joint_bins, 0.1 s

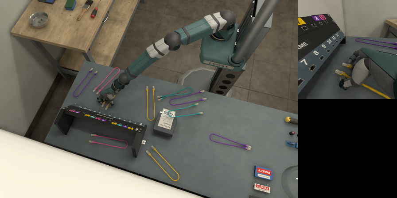R joints -43 81 42 6 62, 647 594 847, -4 68 -73, 99 -4 -9, 28, tips 16 17 115, 17 76 115, 6 43 71. Torso joints 667. Base. Camera 174 938 2090, 16 -35 -93, -95 -30 -5

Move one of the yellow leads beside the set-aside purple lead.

128 128 128 128 128 67 129 127 127 128 130 128 128 128 128 128 128 128 128
